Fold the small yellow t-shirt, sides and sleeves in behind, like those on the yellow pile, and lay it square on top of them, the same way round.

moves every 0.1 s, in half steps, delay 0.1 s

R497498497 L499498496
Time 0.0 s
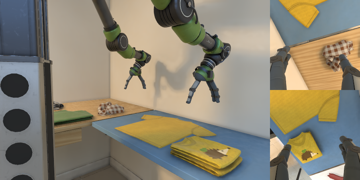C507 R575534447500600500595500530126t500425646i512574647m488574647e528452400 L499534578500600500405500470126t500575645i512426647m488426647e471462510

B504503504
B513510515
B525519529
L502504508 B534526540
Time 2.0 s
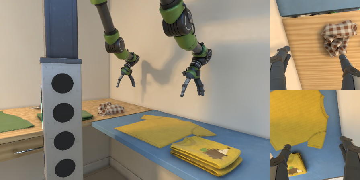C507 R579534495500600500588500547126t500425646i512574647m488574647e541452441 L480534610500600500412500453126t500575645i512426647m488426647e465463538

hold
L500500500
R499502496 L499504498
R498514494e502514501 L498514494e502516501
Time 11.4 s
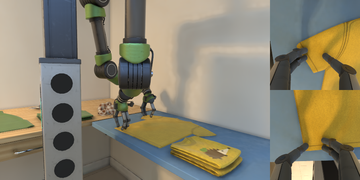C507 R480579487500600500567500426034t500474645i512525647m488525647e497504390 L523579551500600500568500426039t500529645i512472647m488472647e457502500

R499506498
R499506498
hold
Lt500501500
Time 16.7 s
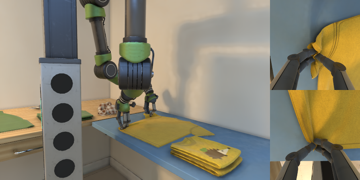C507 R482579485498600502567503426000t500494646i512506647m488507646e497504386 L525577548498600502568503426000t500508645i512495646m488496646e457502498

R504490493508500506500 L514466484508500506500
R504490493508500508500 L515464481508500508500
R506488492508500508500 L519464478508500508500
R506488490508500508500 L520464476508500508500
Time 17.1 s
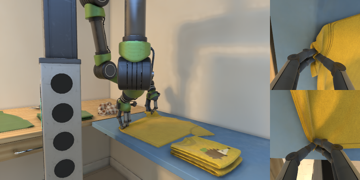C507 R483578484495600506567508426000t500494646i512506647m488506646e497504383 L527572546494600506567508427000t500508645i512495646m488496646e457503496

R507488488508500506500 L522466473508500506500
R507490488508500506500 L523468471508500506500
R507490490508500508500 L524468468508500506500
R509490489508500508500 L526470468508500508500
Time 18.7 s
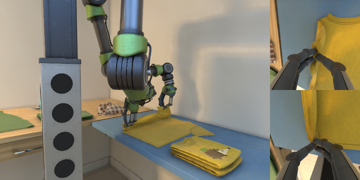C507 R489573478478594524564533430000t500494646i512506646m488506646e493502371 L546559526478594524564533430000t500508645i512495647m488495646e466501493

R509502487508500506500 L530510465508500506500
R507502490508500506500 L528512467508500508500
R509504489508500508500 L526516468508500508500
R507504490508500508500 L525518470508500508500
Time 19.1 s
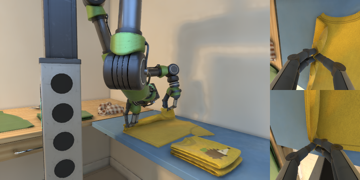C507 R490573476474592528562538432000t500494646i512506646m488506646e491502369 L551561520474592529562539432000t500508645i512495647m488495646e471500493

R507506490508500508500 L523522471508500506500
R506506490508500508500 L522522473508500506500
R506506490508500508500 L520526476508500506500
R504506491508500506500 L519526478508500506500
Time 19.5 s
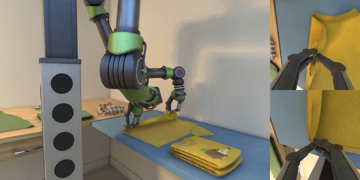C507 R492574474470590533560544434000t500494646i512506646m488506646e490502369 L555564516470589533560545434000t500508645i512495647m488495646e476498492

R504506493508500506500 L515528479508500506500
R505508495508500506500 L512526484508500506500
R503508495508500506500 L509526487506500507500
R501506498505500505500 L507524490505500505500
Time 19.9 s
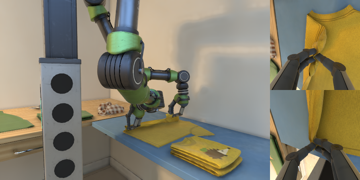C507 R493575473466587537558550436000t500494646i512506646m488506646e489502369 L557569513466587537559550436000t500508645i512495647m488495646e482496491

R501506498505500505500 L504520493
L504516493505500503500
R499504498503500503500 L503512495
hold
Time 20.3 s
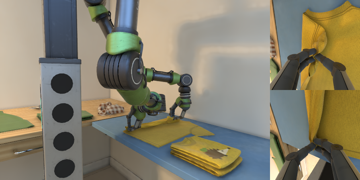C507 R493576473464585539557553437000t500494646i512506646m488506646e488502370 L559572511464585539557553438000t500508645i512495647m488495646e485495490

L499504498
R498500499
hold
hold
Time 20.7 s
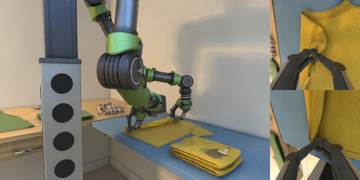C507 R493576473463584540557554438000t500494646i512506646m488506646e488502370 L559574511463584540557554438000t500508645i512495647m488495646e486494490

hold
L498500501
L499500502
R496500501
hold
L498498501
hold
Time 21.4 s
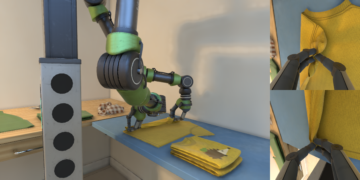C507 R493576473463584540557554438000t500494646i512506646m488506646e488502370 L559574511463584540557554438000t500508645i512495647m488495646e487494490

hold
Rt500523486i500483491m500483491 Lt500479487i500516491m500516491
R499498498t500507494i500497496m500497496 L498500499t500495495i500501496m500501497
Rt500487499i500513500m500513500 L499500498t500514500i500484500m500483500
Rt500480501i500519501m500518501 Lt500521502i500479501m500479501
Rt500478501i500520501m500519501 Lt500522502i500477501m500477501
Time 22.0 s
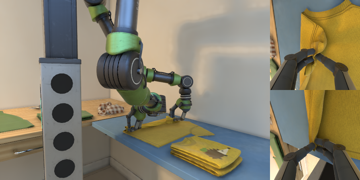C507 R493576473463584540557554438006t500489644i512511646m488512645e488502370 L559574511463584540557554438009t500514644i512488646m488488646e486494490

Rt500489501i500511501m500510501 Lt500512501i500488501m500488501
Ri500504500 Lt500504500i500495500m500495500
Rt500501500
R499500498t500501500i500499500m500499500
R501500498 L499500498
R501500496 L501502496
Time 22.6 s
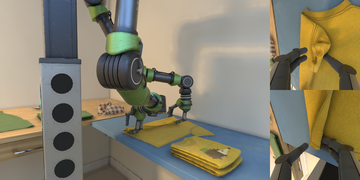C507 R493576473463584540557554438035t500474645i512526647m488526647e488502370 L559574511463584540557554438041t500530646i512472647m488472647e487494490

R503498495 L503502495
R502498493 L503502495
R503498495 L503502495
R503500495 L502502493
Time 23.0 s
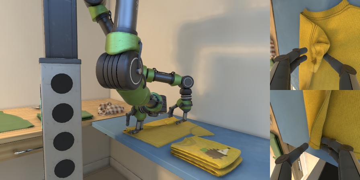C507 R494576472463584540556554438034t500474645i512525647m488525647e488502370 L560574511463584540557554438041t500530646i512472647m488472647e487494490

R503498495 L502502493
R503498495 L503504495
R503498495 L503504495
R503500495
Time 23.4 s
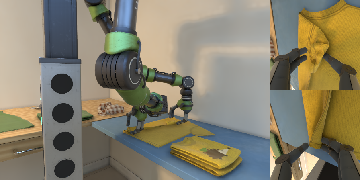C507 R494576471463584540557554438034t500474645i512525647m488525647e487502369 L560575510463584540557554438041t500530646i512472647m488472647e488493490

R503500495 L501500496
hold
L499500498
hold
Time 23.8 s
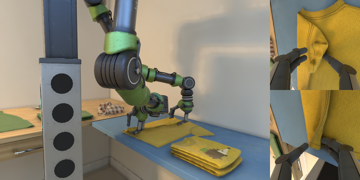C507 R495576470463584540556554438034t500474645i512525647m488525647e487502369 L561575509463584540557554438041t500530646i512472647m488472647e489493490

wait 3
R498498501499500498500t500492500i500508500m500508500 Lt500509500i500492500m500492500
R496498501497500497500t500491500i500509500m500509500 L496498499497500497500t500511500i500491500
R496496501494500493500 L496498499494500493500t500512500i500493500m500493500
R495496504492500492500 L494500500490500493500t500511500
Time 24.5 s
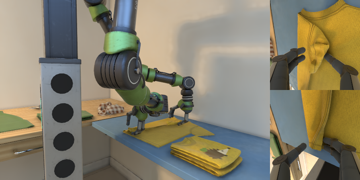C507 R495576470464585539557553437047t500467646i512531647m488531647e487502369 L561575509464585539557553438052t500534645i512465647m488465647e489493490

R495496504487500489500i500502500m500503500 L492502502487500489500t500509500
R493496506484500486500 L492502502484500488500t500508500
R493496506482500482500m500501500 L492502502481500485500t500507500
R493496506480500481500 L492500502480500481500
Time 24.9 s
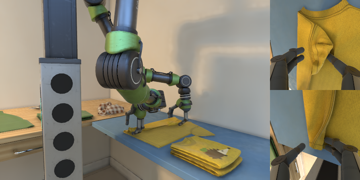C507 R494575471470590533560545434051t500465645i512534647m488534647e488502368 L561575509469589533560545434059t500540645i512464647m488463647e485495491

R495496505479500479500 L490500503478500479500
R495496505478500479500 L490500501478500479500t500502501
R495496504478500479500 L492500502478500479500t500499501
R495496504480500481500 L494500502480500481500t500495500
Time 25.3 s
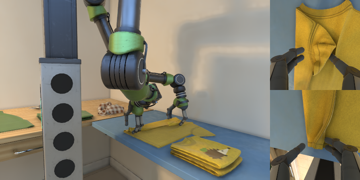C507 R494575472480596522565529430052t500465645i512534647m488534647e491502368 L560576509480596522565530430064t500544645i512463647m488463647e478498492

R496500501481500483500 L496502499481500483500t500495500
R498502499481500485500 L497504497482500482500t500496500
R499504498483500484500 L496508495483500484500
R501506498483500484500 L498508494483500484500
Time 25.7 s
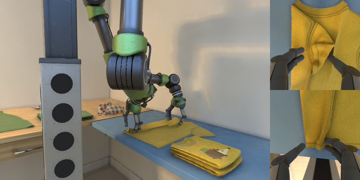C507 R494575472490599511567515427052t500465645i512534647m488534647e493502370 L559576509490599511567515427059t500539646i512463647m488463647e473500493

R501506496483500484500 L500506494483500484500
R503504495486500485500 L500506492484500486500
R503502495489500489500 L502504491489500489500
R504502493 L503500489
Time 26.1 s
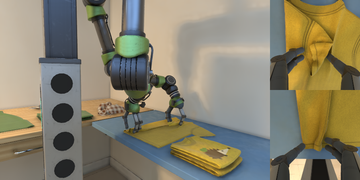C507 R495576471498600502568503426052t500465645i512534647m488534647e495503373 L560578507498600502568503426058t500538646i512463647m488463647e470500493

R506502490 L506500486
R507502488 L508498483
R509502487 L511500480
R509502487 L513498480
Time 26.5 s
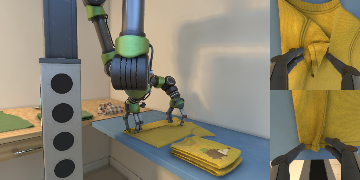C507 R496577469500600500568500426052t500465645i512534647m488534647e495503373 L561578505500600500568500426058t500538646i512463647m488463647e469501493

R511500487 L515500479
R513500486 L517500479
R512500484 L518500476
R514502482 L520498476
